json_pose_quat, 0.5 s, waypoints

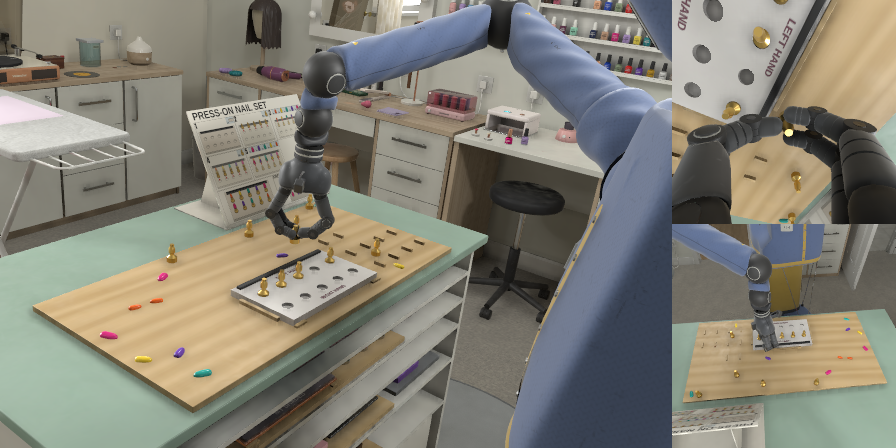R 739 -292 874, 6 1 -100, 96 29 6, 0, tips 0 -13 158, 15 9 161, -15 10 160. Base. Camera 88 861 1443, 40 -83 -37, -88 -47 9
{"arm": {"position": [0.739, -0.292, 0.874], "rotation": [0.022, 0.597, 0.801, 0.024], "gripper": 0.000, "thumb": [0.000, -0.013, 0.158], "index": [0.015, 0.009, 0.161], "middle": [-0.015, 0.010, 0.160]}, "base": [0.000, 0.000, 0.000]}

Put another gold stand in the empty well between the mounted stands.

{"arm": {"position": [0.669, -0.263, 0.850], "rotation": [0.019, 0.593, 0.804, 0.023], "thumb": [0.000, -0.011, 0.158], "index": [0.015, 0.008, 0.160], "middle": [-0.015, 0.008, 0.160]}, "base": [0.000, 0.001, 0.000]}
